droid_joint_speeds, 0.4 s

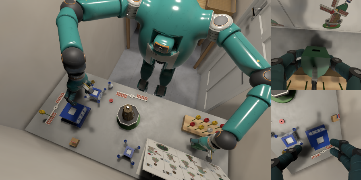R joints 98 63 -74 83 87 -91 56, 578 -289 260, 21 -15 -97, 94 -25 24, 61, tips 0 -40 146, 12 39 147, -12 39 147. L joints 84 62 -89 69 99 -70 113, 553 358 52, 0 0 -100, -1 -100 0, 43, tips 0 30 145, 12 -31 147, -12 -28 146. Torso joints 479. Base. Camera 737 25 832, -44 -13 -89, -34 94 3

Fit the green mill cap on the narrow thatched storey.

[0.00, 0.00, 0.00, -0.01, 0.00, 0.00, 0.00, 0.51, 0.000, 0.000, 0.000, 0.000, 0.000, 0.000, 0.000, 0.000, 0.000, 0.22, 0.09, 0.12, 0.27, -0.15, -0.05, -0.25, 0.78, 0.000, 0.000, 0.000, 0.000, 0.000, 0.000, 0.000, 0.003, -0.001, 0.000, 0.000, 0.000, 0.000]
